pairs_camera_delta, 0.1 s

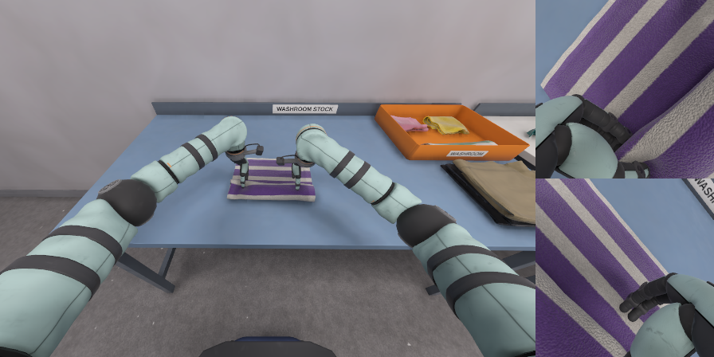R 98 9 616, 0 85 53, 2 -53 85, 58, tips 13 4 105, 18 75 105, 3 75 105. L -85 18 626, -1 97 23, -2 23 -97, 13, tips 13 -26 105, 18 -50 106, 4 -52 105. Base. Head 0 34. Camera 1295, 0 -69 -73

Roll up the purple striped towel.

R: position x=+0 y=-5 z=-9 rotation rx=+6.4 ry=+0.0 rz=+0.0 grip=+1 thumb thumb_x=+0 thumb_y=+0 thumb_z=+0 index index_x=+0 index_y=+0 index_z=+0 middle middle_x=+0 middle_y=+0 middle_z=+0 | L: position x=+0 y=+0 z=+0 grip=-4 thumb thumb_x=+0 thumb_y=-3 thumb_z=-1 index index_x=+0 index_y=+1 index_z=+0 middle middle_x=+0 middle_y=+1 middle_z=+0 | base forward=+0 left=+0 turn_left=+0.0 | head pan=+0.0 tilt=-0.1
